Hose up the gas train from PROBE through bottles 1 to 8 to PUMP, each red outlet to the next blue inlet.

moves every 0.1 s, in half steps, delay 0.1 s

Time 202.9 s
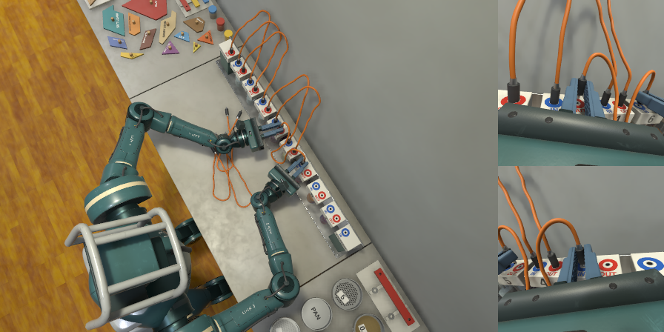C573 R561816353572501569569500428012e535791247 L541815384596489527527500404013e418798385

hold
hold
hold
L501502502
hold
L503502501
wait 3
L501508502
L500514500
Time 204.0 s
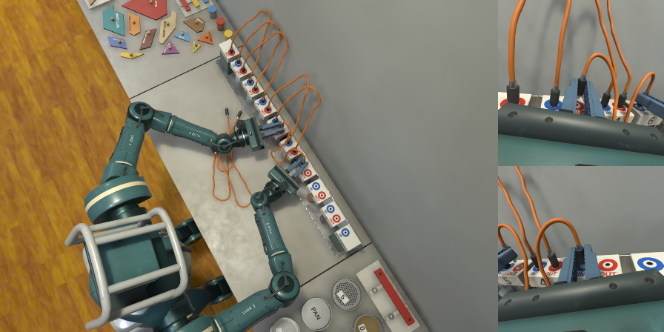C573 R561816353572501569569500428012e535791247 L541815385596489527527500404013e418798384

L500516500
L500514500
L501516502
L501518502
L500524500500500500500
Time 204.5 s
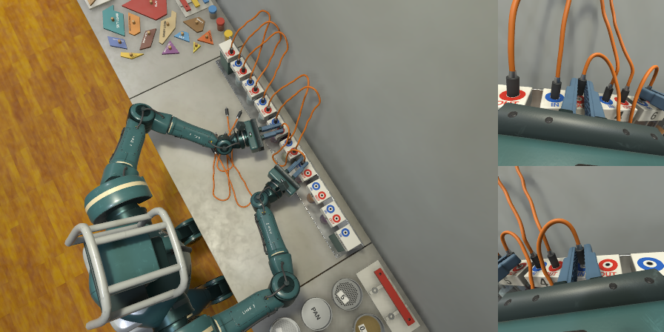C573 R561816353572501569569500428012e535791247 L541819385596488527527500404013e419800384

L500528500
L501534502
L501540502
L501540502
L501544502
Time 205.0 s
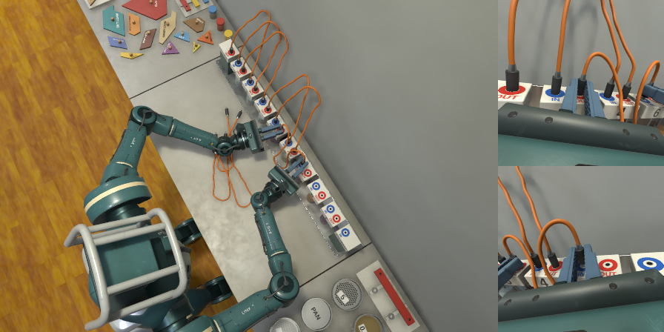C573 R561816353572500569569500428012e535791247 L541820384595485526527501404013e420802383

hold
L501542502
L501532502
L501520502
L501510502
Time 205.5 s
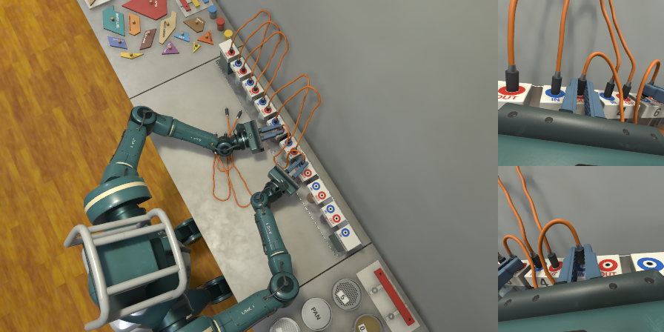C573 R561816353572500569569500428012e535791247 L541820384595486527527501404013e419802383

L501502502
L501500502
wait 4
L499498503
hold
hold
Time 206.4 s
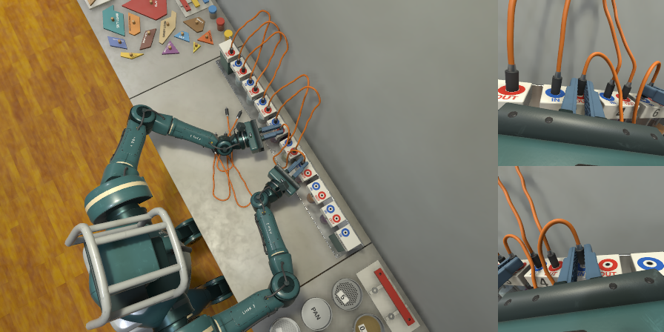C573 R561816353572501569569500428012e535791247 L541820384596489526526500404013e419801383

R500522500 L499512503e504500500
R500532500 L499522503e506504499
R501522502 L499516503
R501510502496500505510 L499506503498500504510
R501508502 L499504503
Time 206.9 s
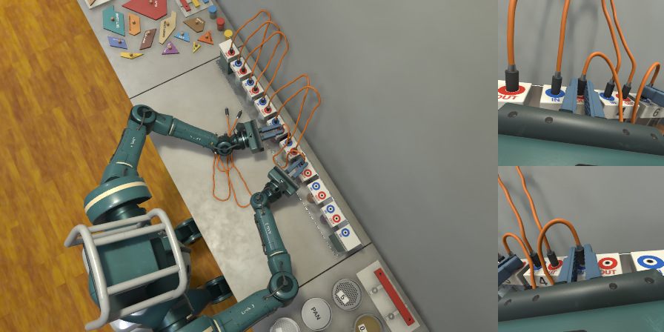C573 R561818353572501569569500428016e535792247 L541820384596488526526500403014e419801384

hold
L498504501500498500500
R499500498 L497504499
R492500491 L482506494499500503500
R484500482500498500500 L463508489500504507500
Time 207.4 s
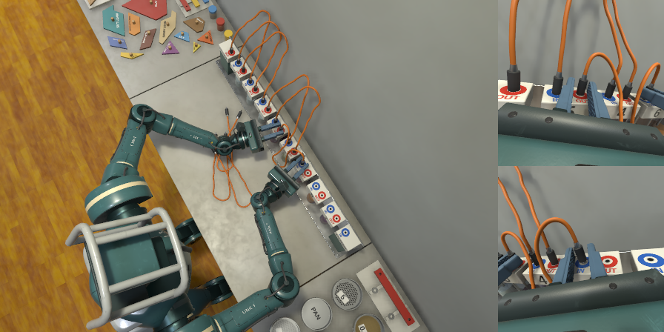C573 R561818353572502569569501428022e535792246 L539821384596489527527500404023e418800384

R474500472498494501500 L443510487499510517500
R467498461495492503500e520484464 L430508488498518527500
R470496458494488506500e524478455 L430508493497528534500
R475496459494484506507e525476448 L441510498498534539505
R484498465496484505500 L456510501497532537500
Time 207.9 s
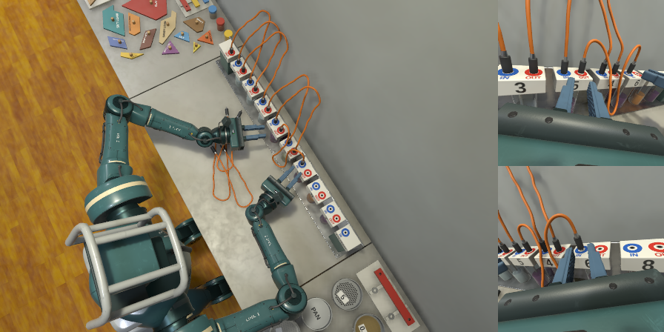C573 R552817341564508577577500436029e541788235 L521823382598519504504503400028e399787387

R488498472496486505500 L466508506499528533500
R490498476494486506500 L471508510501528532500
R492496475494484506500 L471508510502530534500e485506495
R492496472493482504500 L471508510505532535500e500500500
R494496471493480504500 L473510514507534538500e515494505
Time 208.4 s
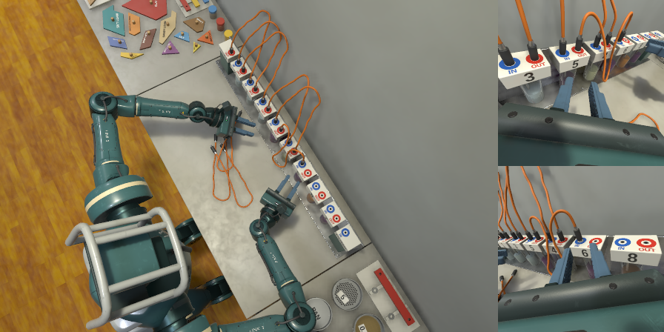C573 R550816334551515585586501448029e545782223 L513825385584549478475501403028e393783386

R495496468494480506500 L474506515509536539500e530500507
R495494465492478507500 L471510518514538538500
R498492462490474506500 L470510523519540540500
R500492453490468506500 L466510530526546543500
R499490444488464507500 L465512535533548539500
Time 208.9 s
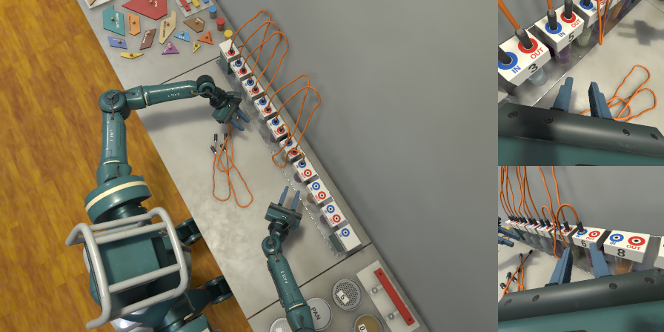C573 R549814322527525593596503472029e546774206 L505827392547580464439501421028e405784388

R501486439487462506500 L464512541537550534500
R500484430489462504500 L462514546540552527500
R504484421490462503500 L464516549540552520500
R506478410497464502500 L467518553542552515500
R508474397504466502500 L469522556541552513500
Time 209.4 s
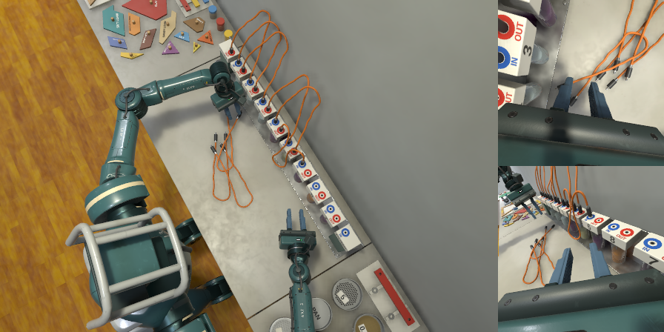C573 R549810303496533594600505503029e540770181 L496831404517597481410507457028e416781389

R507472384511468503500 L471530553539546514500
R508470378517470501500 L477536544534534517500
R510470384519470500500e456510438 L485542533528524516500
R508476402518470499500 L492542521519514512500e511506498
R508480425515474498500 L496536512511506507500e509500499
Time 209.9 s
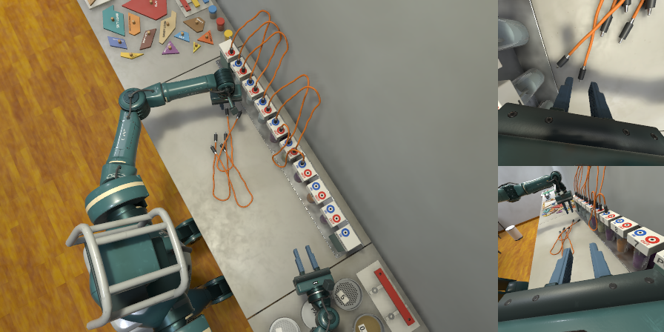C573 R552801270467519592594502534029e528775161 L490842415500600507401501488028e418782389

R505490450512482500500 L500526507
R502496473507488500500 L499516503
R501498490 L500506500
L500502500501500502500
L500500500
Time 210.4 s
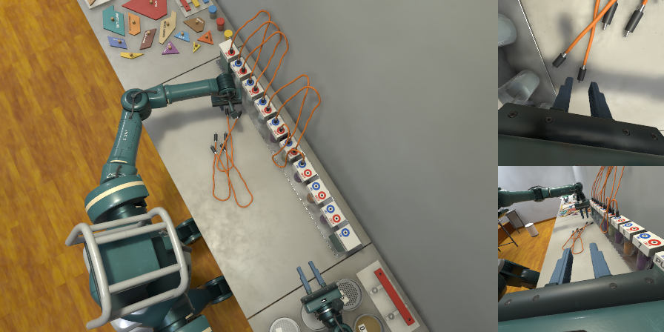C573 R553800264460515590591500541029e527775160 L490845416499600508401500489028e419783388

hold
hold
hold
L501500497
hold
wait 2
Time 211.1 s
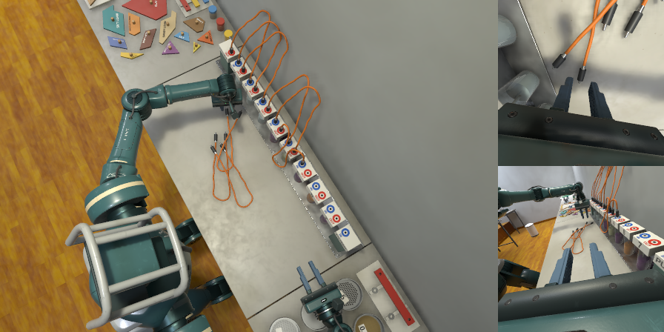C573 R553800265460515590591500541029e527775160 L490845416499600508401500489028e419783388

L498526501492500498500
L498550501485502498500
L499554503488502500500
L499542503493500500500
L500530500
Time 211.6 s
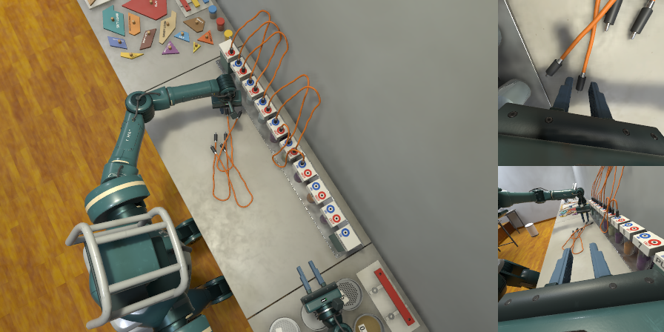C573 R553800265460515590591500541029e527775160 L490855416500600500401500489028e421787388

L500522500
L500514500
L500506500
L500506500500500500472
hold
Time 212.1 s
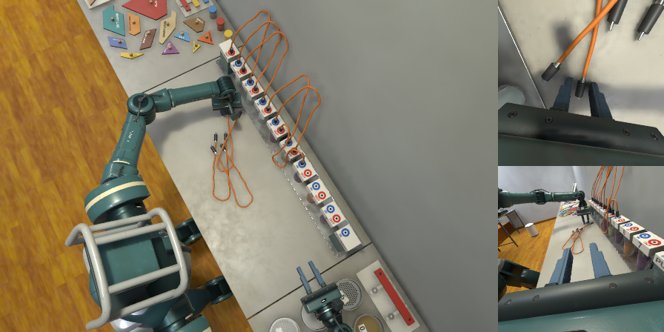C573 R553800264460515590591500541029e527775160 L489858416499600499401499489025e422788387

hold
hold
hold
R501500502
hold
